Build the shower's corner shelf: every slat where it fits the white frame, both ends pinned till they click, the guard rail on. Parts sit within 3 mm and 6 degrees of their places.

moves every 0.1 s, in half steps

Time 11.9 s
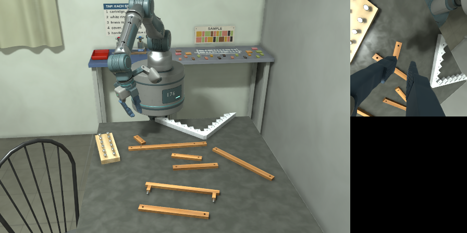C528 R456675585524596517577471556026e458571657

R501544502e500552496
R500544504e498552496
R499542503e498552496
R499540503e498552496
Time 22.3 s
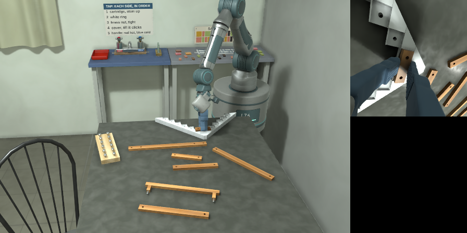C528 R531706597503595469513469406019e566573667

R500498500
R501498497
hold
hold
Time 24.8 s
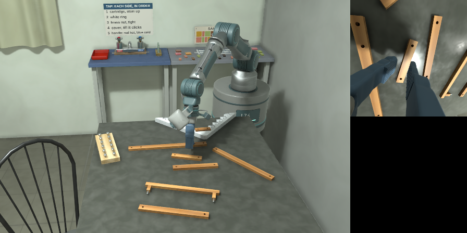C528 R511700547496596474484473405026e558601641

R495500485
R500498496
hold
hold
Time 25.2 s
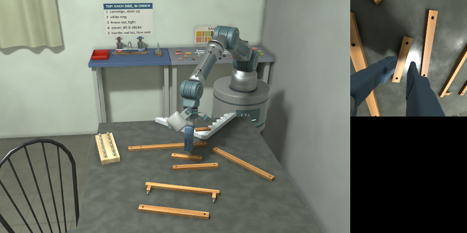C528 R510700545495596473482473405026e557604640

hold
R501504502
R500512500
R499526498
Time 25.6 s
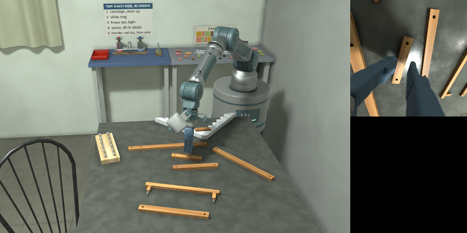C528 R510702544495596473482473405026e557604639

R500534496
R500538496
R501532497
R500522500
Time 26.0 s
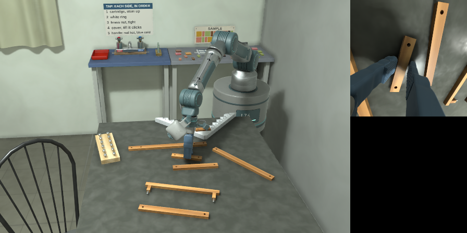C528 R510710543495596473482473405026e556609637

R501512502
hold
R501500502
R501500502500500500474
hold
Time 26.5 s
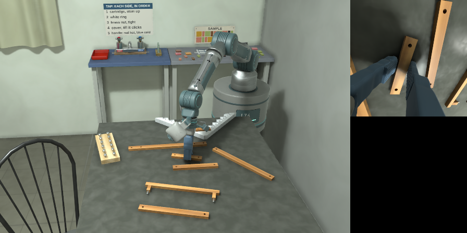C528 R510711543495596473482473405025e556610637

hold
R501500502498500501500
hold
hold
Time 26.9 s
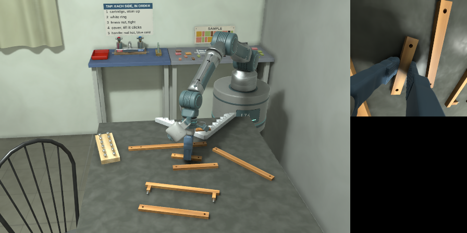C528 R510711543495596473482472406020e556610637

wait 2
R501490502
R501480502
R503458505
R504444512498498501500
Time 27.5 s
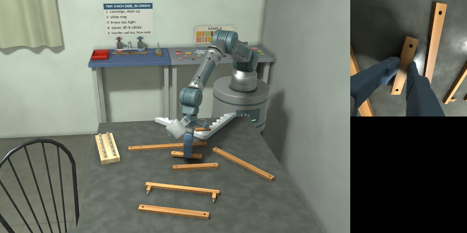C528 R510706544495596473483472406020e556608638

R508438529495494503500
R514442551490490503500
R523452576487484505500
R527466594484480504500
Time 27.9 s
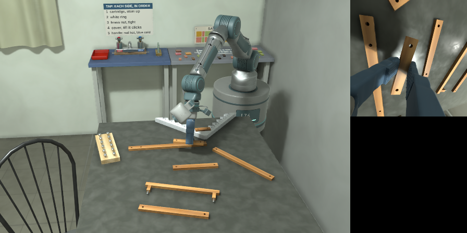C528 R513696555494594465491465407020e559593647

R532482605484478504500
R535490610486480503500
R541498612487482502500
R542504611489484501500
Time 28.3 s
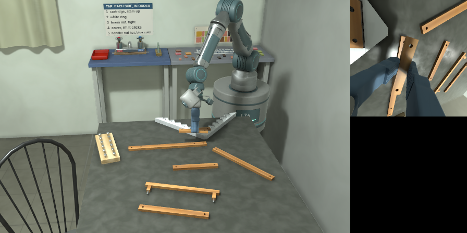C528 R520695576497589454504455411020e563577663

R542508611489486501500
R543508608491486500500
R541506600491488500500
R536506585493488499500
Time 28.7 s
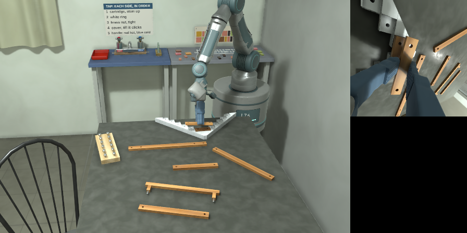C528 R527697595500586449511449415020e567569675

R526504561496492500500
R517502538497494499500
R510500520498496501500
hold
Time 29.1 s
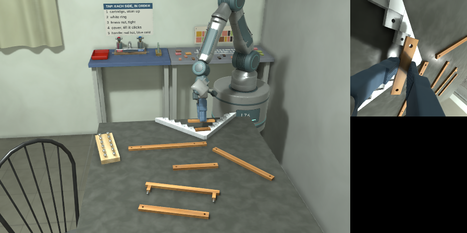C528 R531698604502584446515447417020e567567680

hold
hold
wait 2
R502498499
hold
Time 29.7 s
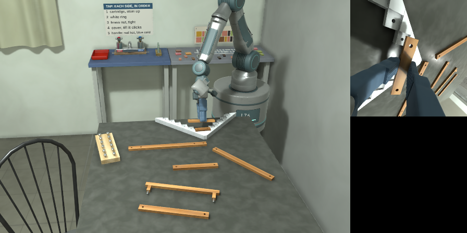C528 R531698604502584447516447417020e567567680

hold
hold
R502510504497500499500
R500524504495500498500
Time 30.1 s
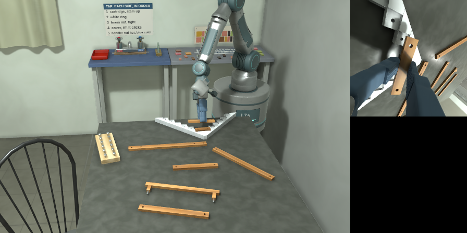C528 R531698603502584446516447417020e567567679

R500530504495500498500
R502522504
R505512502
R508506503
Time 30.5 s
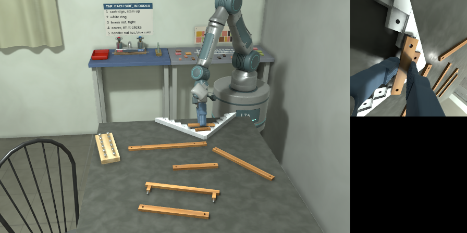C528 R531704604503583444515444418020e563569677

R505504502
R504502503499500498500
R504502503500500496500
R502502504501500493500
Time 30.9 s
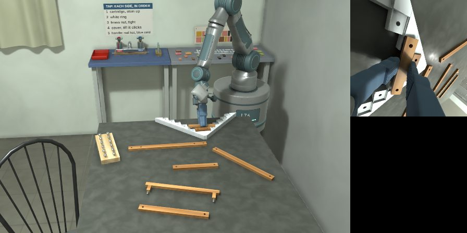C528 R531705604504583444514444418020e563570676

R501502502501500493500
R501502502502500495500
R499500503
R500498504
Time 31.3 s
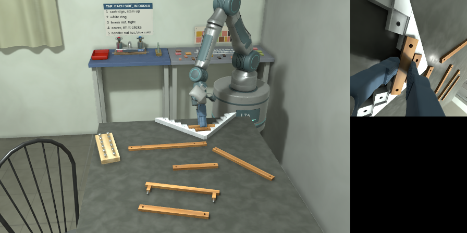C528 R531705604507583445512445418020e561571675

R500498504
hold
hold
R501498502498500501510
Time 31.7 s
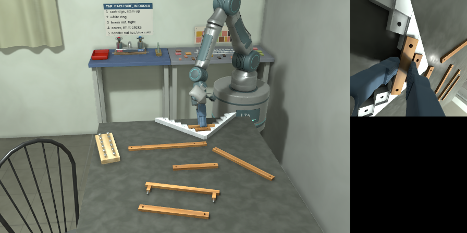C528 R531705604507583445512445418020e561571676

R501498502498500501505
hold
R501498502500500500500
hold
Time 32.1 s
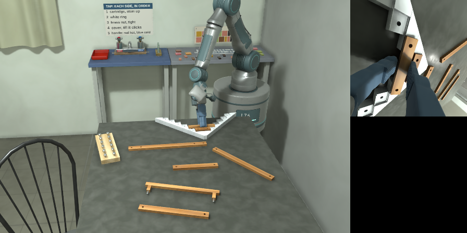C528 R531705604507583445512444418026e561571676

hold
R502496504
R502490504
R501480502
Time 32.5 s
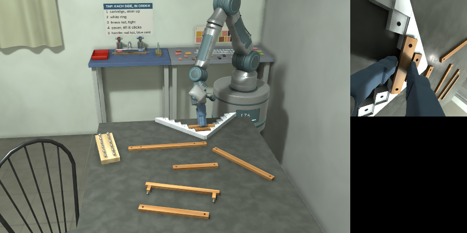C528 R531705604507583445512444418026e561571676

R500464496
R500452487503500501500
R498450465505500502500
R494458443507502501500
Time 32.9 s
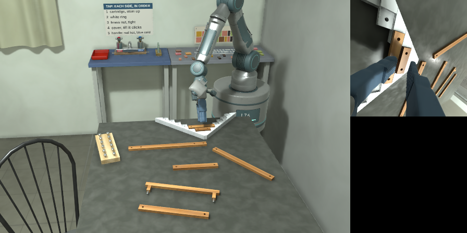C528 R531696600507584447512446417026e566568678

R489474416509502500500
R487486399512502501500
R489494389513502503500
R488496387513502503500
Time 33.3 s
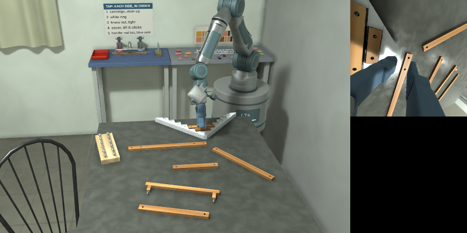C528 R528694579506589454511454412026e566573669

R486498388511504504500
R486502388511504504500
R489508389512502501500
R487514390512502501500
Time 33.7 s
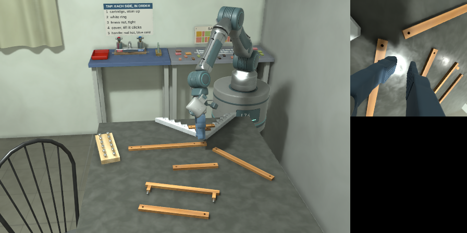C528 R525695556504593463510462408026e564584653

R485518389510502502500
R487516390511504504500
R490514400510502502500
R490512413508502503500
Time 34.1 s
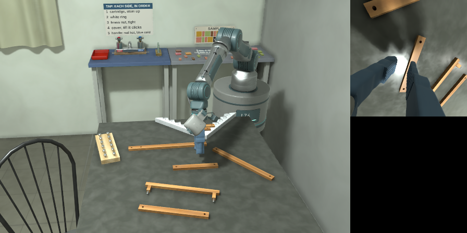C528 R522699535503596471509471405026e561605637

R494508438
R496502462501502502500
R499496485
R500496496
